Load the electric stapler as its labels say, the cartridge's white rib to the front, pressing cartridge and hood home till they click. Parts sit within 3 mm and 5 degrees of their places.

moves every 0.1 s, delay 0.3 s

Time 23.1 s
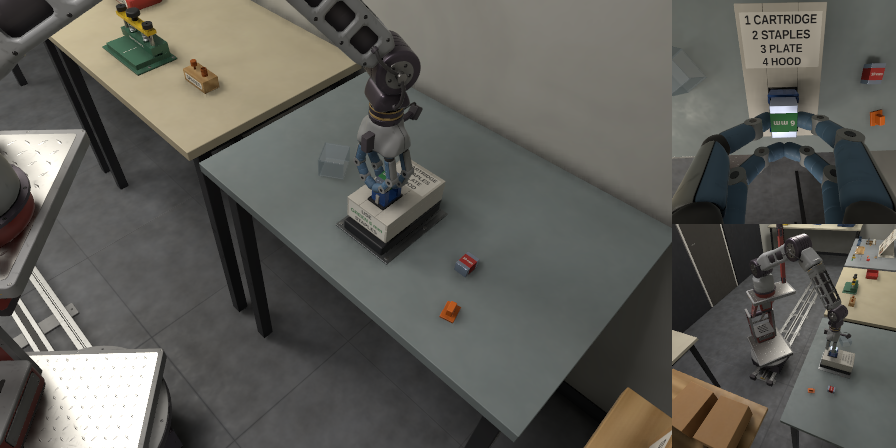C548 R519670430500600498569499428021t519482646i518519646m482505641r482495641e452544410

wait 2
R500499500
R500496500501500500500
R500494500501499501500
R499494499
hold
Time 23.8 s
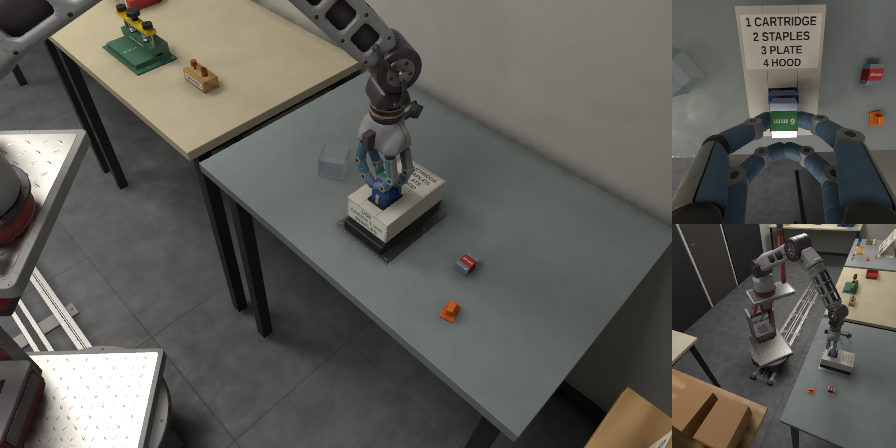C548 R519670430500600498569499428021t519482646i518519646m482505641r482495641e452544410

R500500500
R501504500
R500505500
R500505500
R500505500
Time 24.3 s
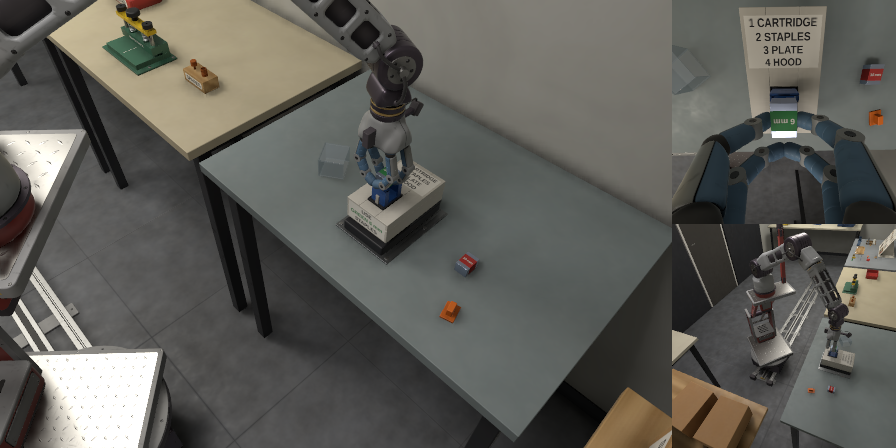C548 R519668430499600499570500429021t519482646i518519646m482505641r482495641e451543410

R500506500
R500506500
R500506500
R500505500
R500505500
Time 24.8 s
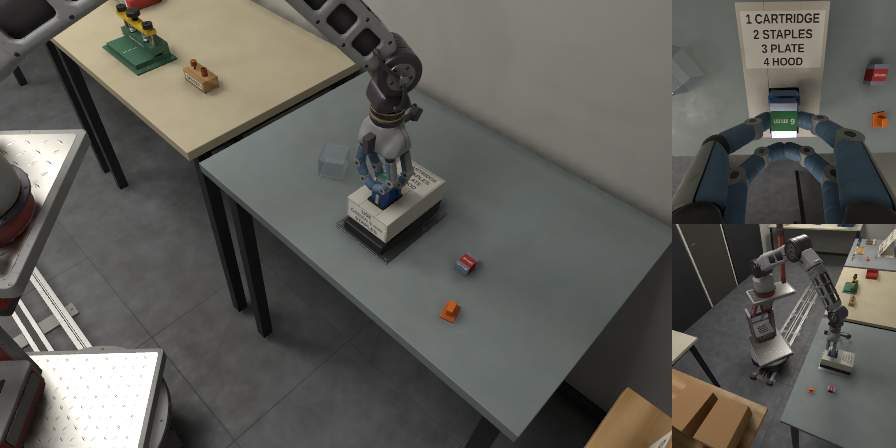C548 R519671430499600499570500429021t519482646i518519646m482505641r482495641e452545410

R500505500
R500505500
R500505500
R500506500
R500506500
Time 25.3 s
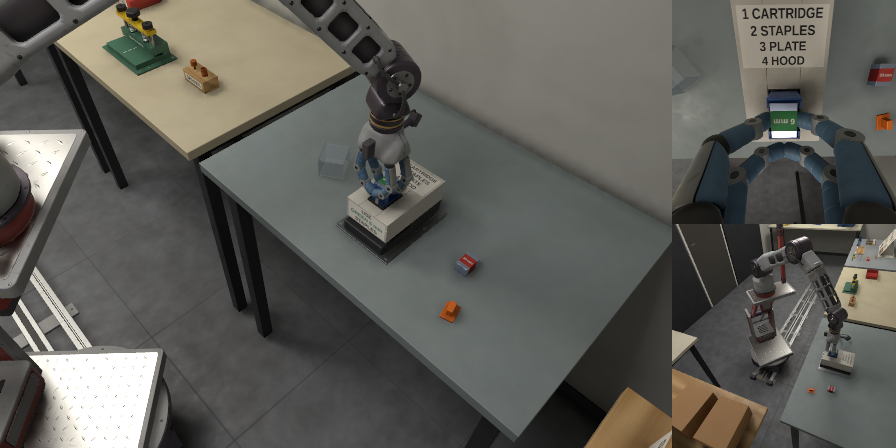C548 R519674430499600499570500429021t519482646i518519646m482505641r482495641e453547410

R500505500
R500504500
hold
hold
R500502500t500516494i501476490m500486493r500514493
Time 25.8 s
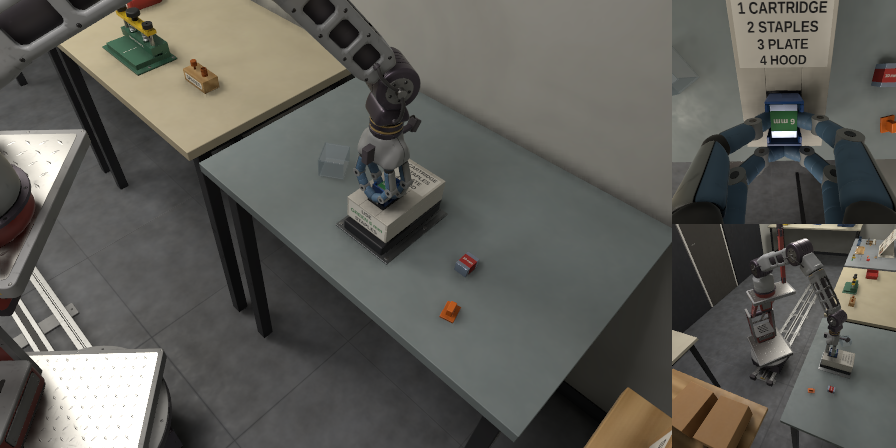C548 R519677430499600499570500429021t519482646i518519646m482505641r482495641e454549411

Rt500502500i500497500m500498500r500502500
Rt500499500i500501500m500501500r500499500
hold
Rt500500499m500500499r500500499
R500498500t500499499i500500499m500500499r500500499
R500485500t500496500i500504500m500503500r500497500
R501470497t500492500i500507500m500513503r500486503
R509460484500498500500t500494500m500516504r500484504
